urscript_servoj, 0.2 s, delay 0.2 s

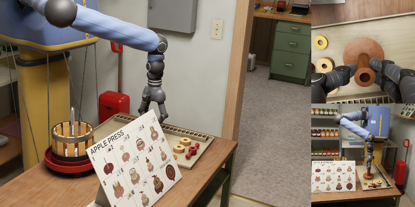R joints 90 26 -111 96 -69 -3 -24, 762 -86 123, 0 0 -100, -100 -6 0, 23, tips 0 -23 176, 15 21 177, -15 25 178. Torso joints 847. Camera 1909 -1496 948, -58 72 -37, 77 64 5
servoj([1.5664, 0.4500, -1.9326, 1.6720, -1.2054, -0.0454, -0.4205])
rq_move(217)
set_thumb([0.000, -0.023, 0.176])
set_index([0.015, 0.021, 0.177])
set_middle([-0.015, 0.025, 0.178])
set_torso([0.847])

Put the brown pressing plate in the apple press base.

servoj([1.6692, 0.5252, -1.9019, 1.7785, -1.2715, 0.0191, -0.3484])
rq_move(243)
set_thumb([0.000, 0.009, 0.160])
set_index([0.015, -0.004, 0.166])
set_middle([-0.015, -0.002, 0.167])
set_torso([0.849])
